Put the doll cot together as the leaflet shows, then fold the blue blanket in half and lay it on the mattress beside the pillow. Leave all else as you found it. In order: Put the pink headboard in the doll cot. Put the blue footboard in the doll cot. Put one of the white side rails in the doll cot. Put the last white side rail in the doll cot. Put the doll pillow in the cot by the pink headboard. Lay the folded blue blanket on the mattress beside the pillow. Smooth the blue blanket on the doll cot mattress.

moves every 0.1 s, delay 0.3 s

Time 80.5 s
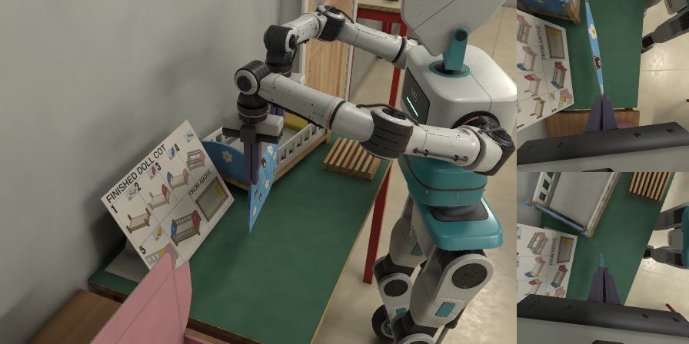C534 R516689582500600500597500475003e552636649 L502688528500600499597500475002e566633492

R500498512 L503499511
hold
R500500500500500500500 L500500499501500500500
hold
hold
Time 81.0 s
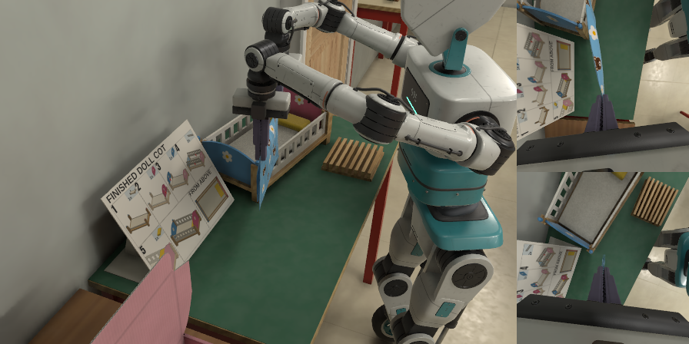C534 R515686597500600501598500482003e553637658 L505686542499600499598500483002e564632497

hold
hold
hold
hold
hold
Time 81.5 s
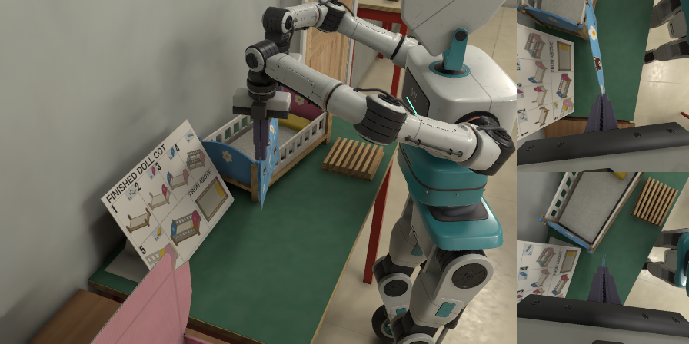C534 R515686597500600500598500482003e553637659 L505686542499600500598501483002e565632497

hold
hold
hold
hold
hold
